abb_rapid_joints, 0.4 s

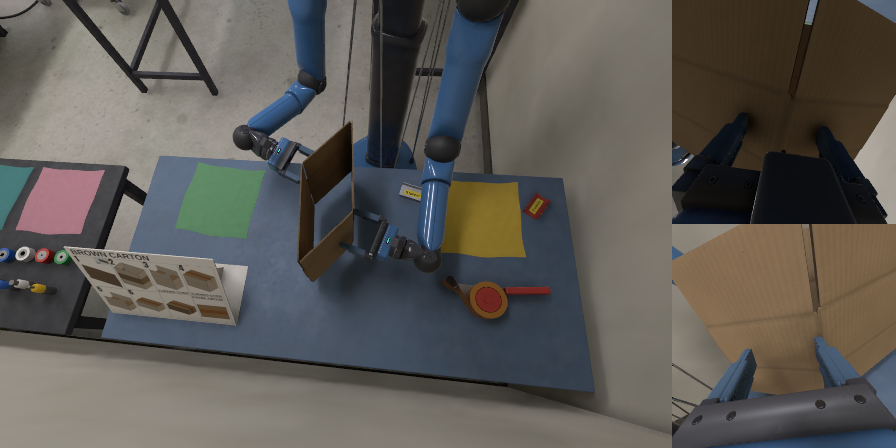R joints 16 -1 106 82 -103 108, 433 -90 209, 8 98 -18, 99 -10 -8, 78. L joints 10 25 61 90 -103 87, 563 83 198, -4 -100 2, 100 -4 -2, 94. Torso joints 702. Base. Camera 841 202 1067, -30 -18 -94, -36 93 -6
T_ROB_R: MoveAbsJ [15.6,-0.9,106.1,82.5,-103.2,108.1], vmax, fine, tool0;
T_ROB_R: g_MoveTo 78.3;
T_ROB_L: MoveAbsJ [10.4,24.9,61.4,90.2,-102.9,87.5], vmax, fine, tool0;
T_ROB_L: g_MoveTo 94.0;
Set_torso [701.5];
Set_base [0.0,0.0,0.0];

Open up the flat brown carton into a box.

T_ROB_R: MoveAbsJ [15.1,-0.7,106.0,82.3,-103.2,108.1], vmax, fine, tool0;
T_ROB_R: g_MoveTo 78.7;
T_ROB_L: MoveAbsJ [10.2,24.7,61.7,90.4,-102.7,87.6], vmax, fine, tool0;
Set_base [-0.8,16.8,-1.3];
